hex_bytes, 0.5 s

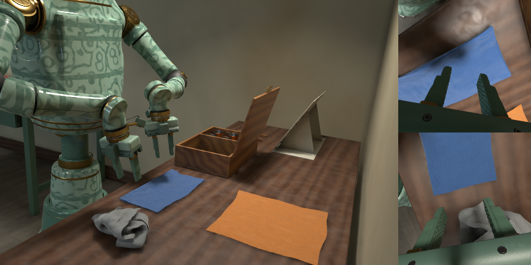R -178 407 921, 22 97 12, 87 -14 -48, 55. L -96 410 1140, 15 99 -2, 93 -13 34, 39. Base. Camera 516, 2 28 96, 100 -7 0

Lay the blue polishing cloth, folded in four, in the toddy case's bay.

76896E6B48E294F80F5CA6F076A6FE8A589E3FB9B5800800800
